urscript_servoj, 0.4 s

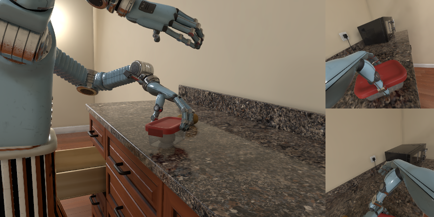R joints -16 147 55 143 -108 75 -5, 445 -129 1235, 58 50 -65, 65 -76 -2, 108, tips 16 23 126, 25 155 127, 7 155 127, -11 156 122, -28 156 103. L joints 49 41 -45 111 73 -53 15, 445 -83 969, -30 -22 -93, -54 84 -3, 95, tips 17 -34 129, 25 -146 128, 6 -146 127, -11 -146 123, -27 -152 106. Torso joints 413. Camera 46 -848 1182, 44 88 -19, 90 -44 3
servoj([-0.2750, 2.5613, 0.9549, 2.4949, -1.8920, 1.3044, -0.0844]) # right
rq_move(0) # right
set_thumb([0.016, 0.023, 0.126]) # right
set_index([0.025, 0.155, 0.127]) # right
set_middle([0.007, 0.155, 0.127]) # right
set_ring([-0.011, 0.156, 0.122]) # right
set_little([-0.028, 0.156, 0.103]) # right
servoj([0.8575, 0.7107, -0.7819, 1.9307, 1.2790, -0.9313, 0.2625]) # left
rq_move(31) # left
set_thumb([0.017, -0.034, 0.129]) # left
set_index([0.025, -0.146, 0.128]) # left
set_middle([0.006, -0.146, 0.127]) # left
set_ring([-0.011, -0.146, 0.123]) # left
set_little([-0.027, -0.152, 0.106]) # left
set_torso([0.413])

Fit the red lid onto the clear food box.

servoj([-0.2800, 2.5601, 0.9506, 2.4884, -1.8973, 1.2994, -0.0896]) # right
servoj([0.8264, 0.6955, -0.8026, 1.8956, 1.2685, -0.9028, 0.2182]) # left
rq_move(56) # left
set_thumb([0.016, -0.041, 0.130]) # left
set_index([0.025, -0.138, 0.129]) # left
set_middle([0.007, -0.141, 0.128]) # left
set_ring([-0.011, -0.145, 0.123]) # left
set_little([-0.028, -0.151, 0.107]) # left
